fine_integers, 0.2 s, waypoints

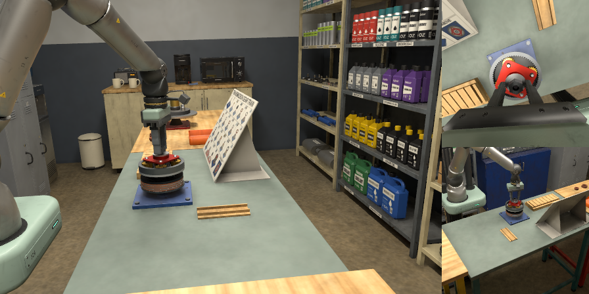R 400 301 974, 1 0 -100, -27 -96 0, 42. Base. Camera 474 -727 1247, 10 96 -26, 99 -11 -3
40049,30066,97391,-31106,4260,-95,4223,0,0,0

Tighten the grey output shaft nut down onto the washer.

40125,30086,97182,-31214,3365,-96,4223,-1,2,1
